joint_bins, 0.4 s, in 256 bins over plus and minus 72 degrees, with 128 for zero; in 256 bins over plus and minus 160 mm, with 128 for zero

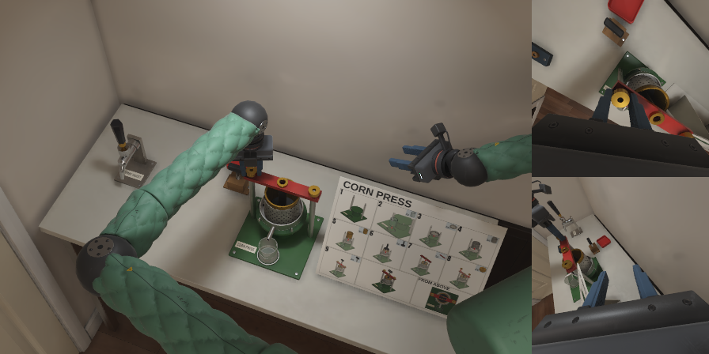R joints 101 51 -128 123 10 -34 -89, 753 -142 1137, 69 45 -56, 54 -84 -1, 44. L joints 75 41 -88 90 79 -82 -143, 853 219 1057, 0 0 -100, -21 -98 0, 29. Torso joints 902. Base. Camera -145 404 2482, 56 -12 -82, -23 -97 -1

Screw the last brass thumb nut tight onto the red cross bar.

128 128 128 128 128 128 128 102 126 128 131 128 127 126 168 104 129 128 128 128
